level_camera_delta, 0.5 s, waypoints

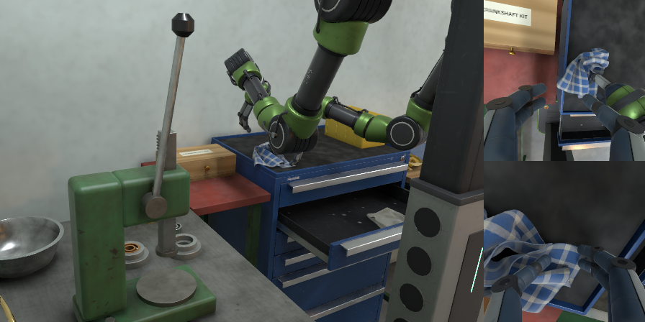R 187 511 1528, 1 100 -1, 87 -1 -50, 39, tips 0 -29 145, 12 28 147, -12 28 146. L 70 376 1479, 3 97 22, 85 -14 51, 55, tips 0 37 145, 12 -35 147, -12 -36 146. Base. Camera 1489, 2 33 95, 100 -6 0

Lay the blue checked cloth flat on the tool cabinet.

R500501500500500500484t500509500i500491500m500493500 L500500500500500500501t500500500i500499500m500500500 B500500500
